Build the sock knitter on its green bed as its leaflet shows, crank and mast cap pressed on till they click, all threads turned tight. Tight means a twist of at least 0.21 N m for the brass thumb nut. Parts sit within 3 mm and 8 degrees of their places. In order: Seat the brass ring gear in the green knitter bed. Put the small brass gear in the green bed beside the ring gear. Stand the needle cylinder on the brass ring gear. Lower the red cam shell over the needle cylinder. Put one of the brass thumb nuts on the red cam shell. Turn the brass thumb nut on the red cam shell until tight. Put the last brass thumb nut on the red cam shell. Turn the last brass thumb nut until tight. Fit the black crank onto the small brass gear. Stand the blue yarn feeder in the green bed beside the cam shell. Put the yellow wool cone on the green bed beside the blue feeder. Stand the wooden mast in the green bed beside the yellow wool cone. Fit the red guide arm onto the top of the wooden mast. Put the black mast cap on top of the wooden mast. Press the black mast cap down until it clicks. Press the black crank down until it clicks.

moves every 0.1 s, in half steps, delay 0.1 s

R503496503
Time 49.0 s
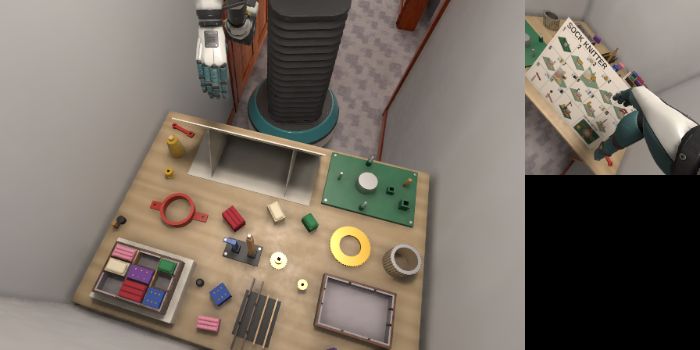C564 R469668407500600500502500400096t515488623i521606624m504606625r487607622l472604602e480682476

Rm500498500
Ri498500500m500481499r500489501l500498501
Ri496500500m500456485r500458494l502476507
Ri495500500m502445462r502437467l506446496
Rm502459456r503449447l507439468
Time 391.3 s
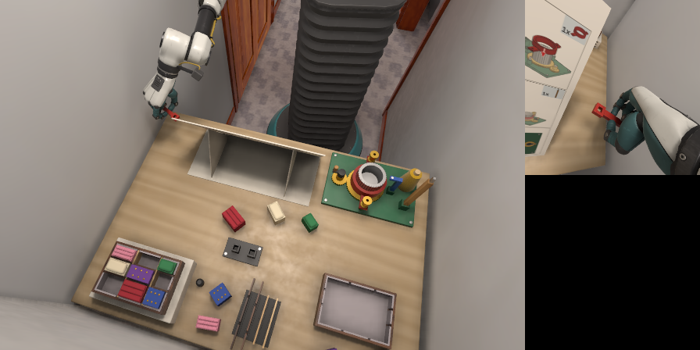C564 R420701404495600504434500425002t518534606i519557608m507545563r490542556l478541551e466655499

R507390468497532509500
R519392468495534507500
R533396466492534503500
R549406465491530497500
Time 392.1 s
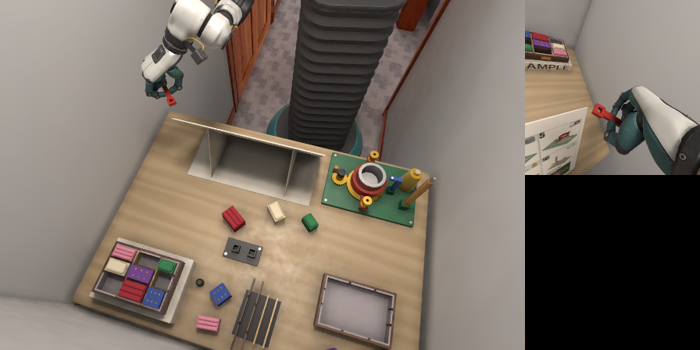C564 R435664389498600497409497459002t518534606i519557608m507545563r490543556l478541551e477656470

R585462465497504482500
R567474474498500486500
R548484484498500490500
R524492496499500494500
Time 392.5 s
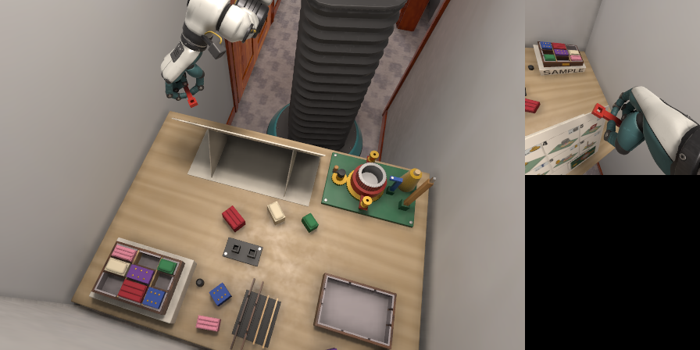C564 R451657382508600495408505461002t518534606i519557608m507545563r490543556l478541551e488656457

hold
hold
hold
hold
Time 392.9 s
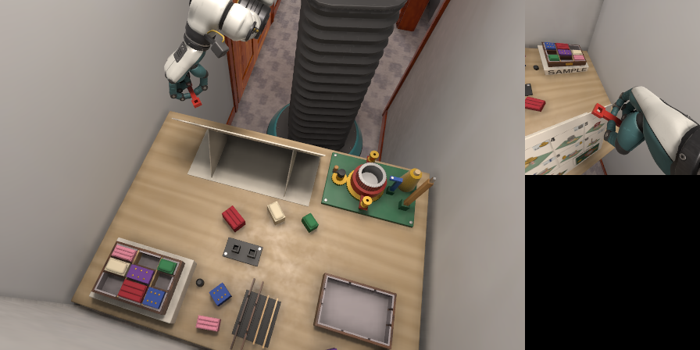C564 R452657382510599494408507461002t518534606i519557608m507545563r490543556l478541551e490656455

hold
hold
hold
R503496504
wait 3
B500499502
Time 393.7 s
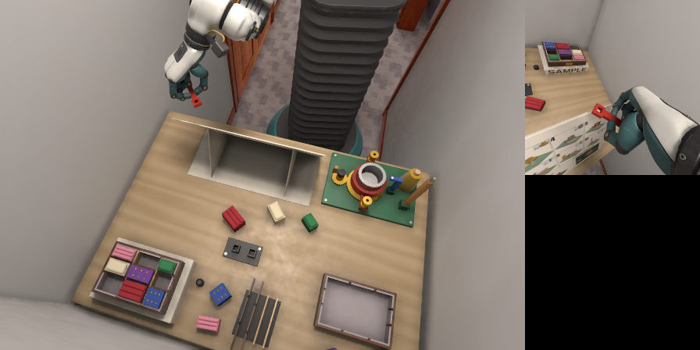C564 R453657382510599494408507461002t518534606i519557608m507545563r490543556l478541551e490656455

B500497507
B500494515
B500490524
B500486533
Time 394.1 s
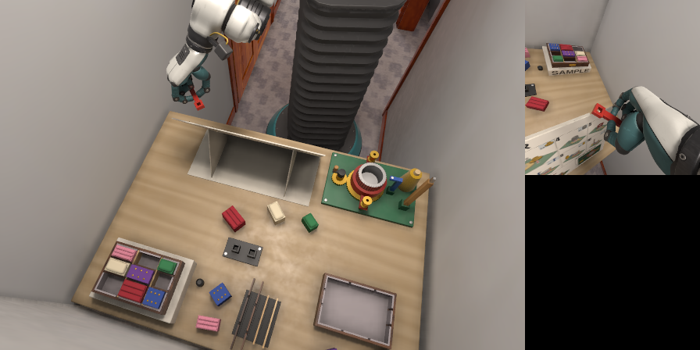C564 R455657379510599495409507459002t518534606i519557608m507545563r490543556l478541551e489656454

B500483541
B500480549
B500477555
B500475561
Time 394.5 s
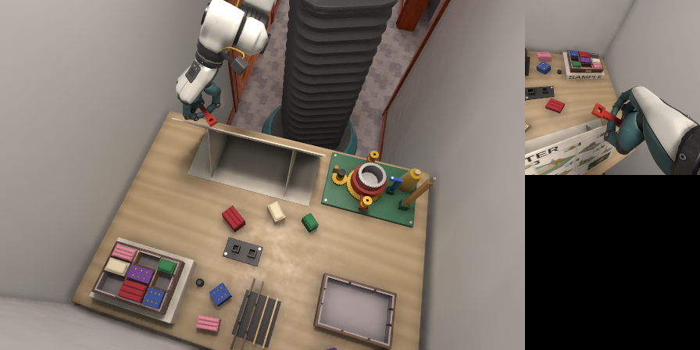C564 R463657366511599496415507448002t518534606i519557608m507545563r490543556l478541551e488656445

B500472567
B501470572
B501468577
R502498500 B501467581
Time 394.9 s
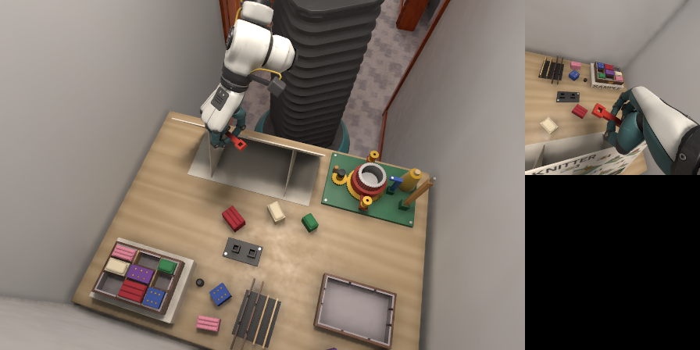C564 R483657344511599499429507430002t518534606i519557608m507545563r490543556l478541551e490656426

B501466583
B502465584
B502464586
B502464588
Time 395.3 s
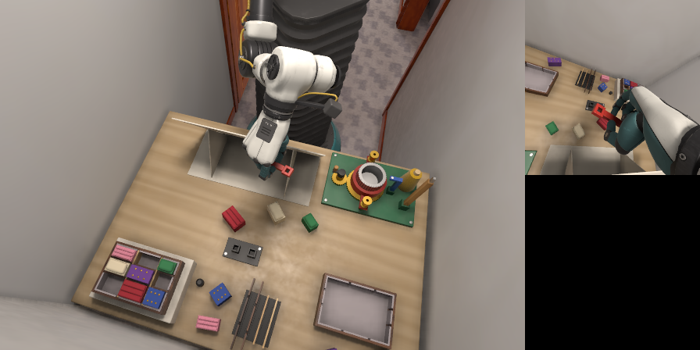C564 R506657329511599501446507416002t518534606i519557608m507545563r490543556l478541551e495656413

B501465585
Rt501503499i500495497 B501465584
B501466583
B501468579
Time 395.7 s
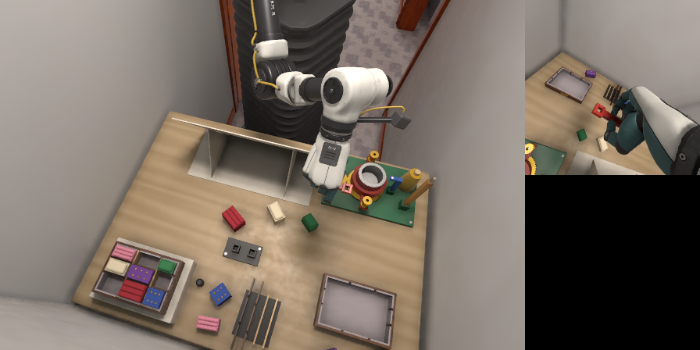C564 R537657318511599504468507406002t518534606i519557608m507545563r490543556l478541551e505656396

B501469574
B501470571
B501473564
B500476559
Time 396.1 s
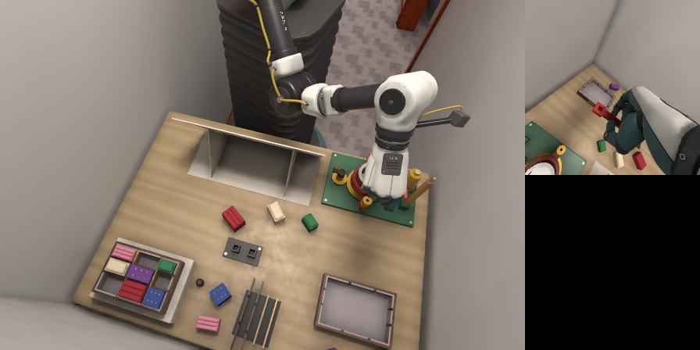C564 R567657314510599506491507401002t519534607i519557608m507545563r490543556l478541551e520656382

B500479553
B500482545
B500484537
B500488529
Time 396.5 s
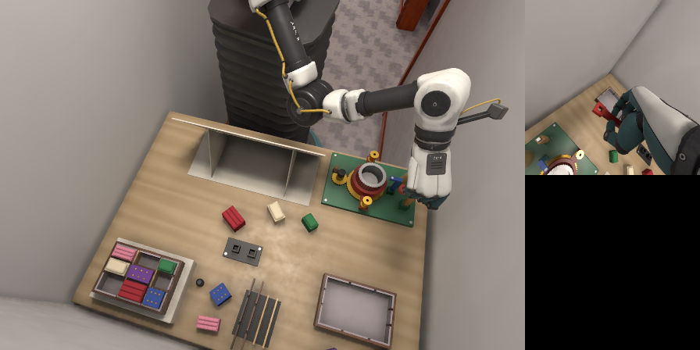C564 R583657316509599507503507400002t519534607i519557608m507545563r490543556l478541551e527656377

B500492521
B500495513
hold
hold
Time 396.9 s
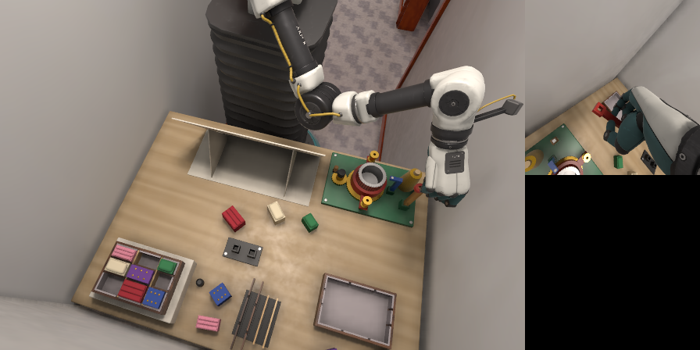C564 R590657317508599508509507401002t519534607i519557608m507545563r490543556l478541551e532656375

hold
hold
hold
E496501
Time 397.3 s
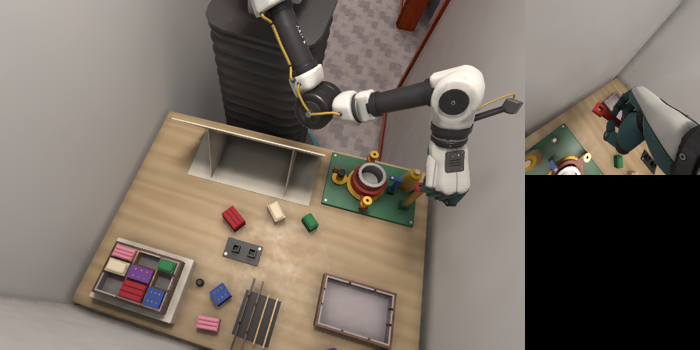C564 R590657317508599508509507401002t519534607i519557608m507545563r490543556l478541551e532656374

E477504
E446509
E411514
E384519
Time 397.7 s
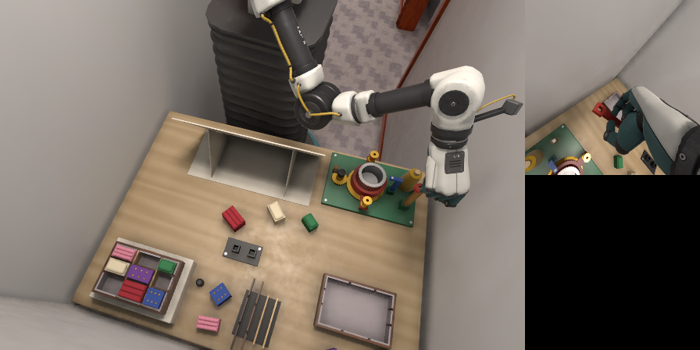C564 R590657316508599508509507401002t519534607i519557608m507545563r490543556l478541551e531656374

E373521
E382520
E406515
E443509
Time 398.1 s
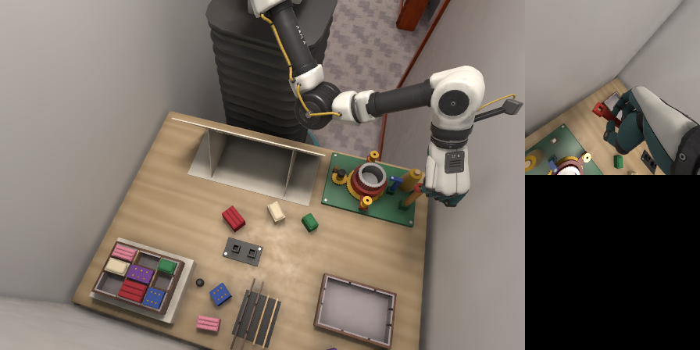C564 R590657317508599508509507401002t519534607i519557608m507545563r490543556l478541551e531656374

hold
hold
hold
Rt499503499i501495497
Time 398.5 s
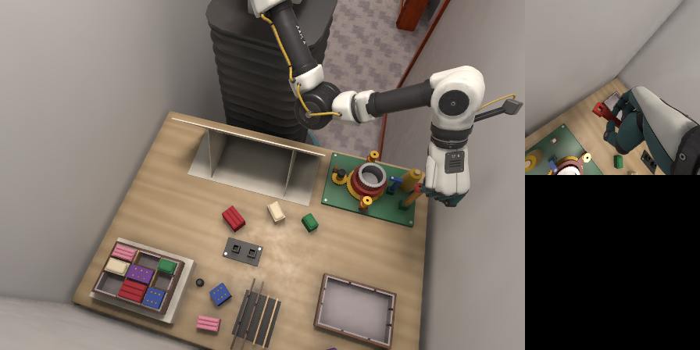C564 R590657317508599508509507401002t519534607i519557608m507545563r490543556l478541551e531656374

hold
hold
R494506513498504499500
R487520525494508498500
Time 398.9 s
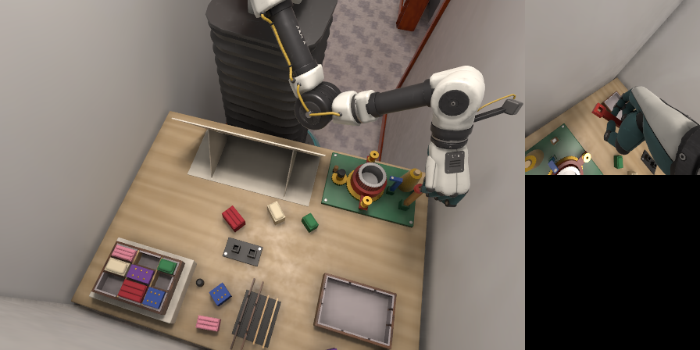C564 R590657317508599508509507401002t518533607i519557608m507545563r490543556l478541551e531656374

R473536544489514494500
R463546555485518493500
R460548562483522494500
R469544559486526497500
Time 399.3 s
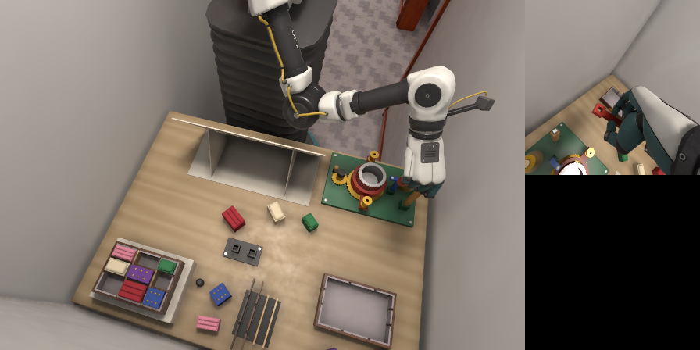C564 R584665325513599499498499400002t518533607i519557608m507545563r490543556l478541551e525665381

R507538547494530504500
R548532533504530512500
R577524528509524516500
R582520532511518516500
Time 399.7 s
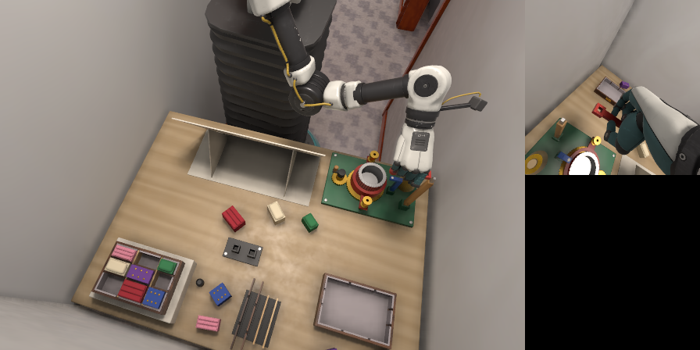C564 R588673333507600494478496402002t518533607i519557608m507545563r490543556l478541551e530670396

R561522527509510511500
R534526518504504506500
R509530510502502501500
R501526504
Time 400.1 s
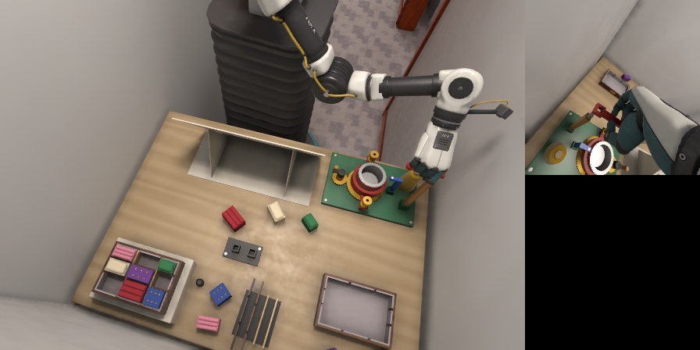C564 R599679338500600499472499404002t518533607i519557608m507545563r490543556l478541551e544664402

R497516503
hold
R501496503
hold
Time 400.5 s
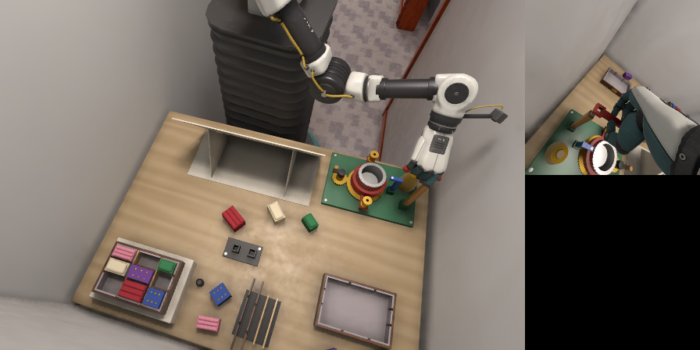C564 R598683338500600499472500404002t518533607i519557608m507545563r490543556l478541551e543665403

R499496502
R499498502499498497500
R499500502497494497500
R499504502
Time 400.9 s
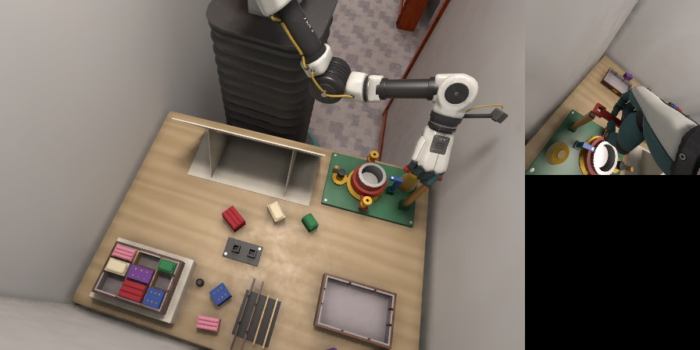C564 R599683338501600499473499404002t518533607i519557608m507545563r490543556l478541551e543665403

R499508502499496497500
R499510502
R499508502
hold
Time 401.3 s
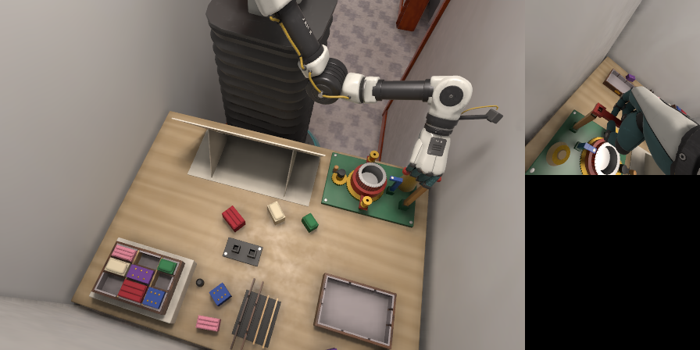C564 R599685338503600498475499403002t518533607i519557608m507545563r490543556l478541551e541667403

hold
hold
R497506501502496501500
R497514501501490503500
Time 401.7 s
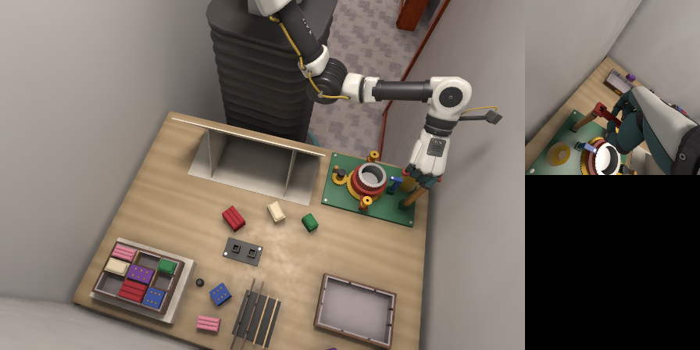C564 R599686337503600498475499403002t518533607i519556608m507545563r490543556l478541551e541667403

R497516501501490503500
R499512502499494502500
R499506502
hold
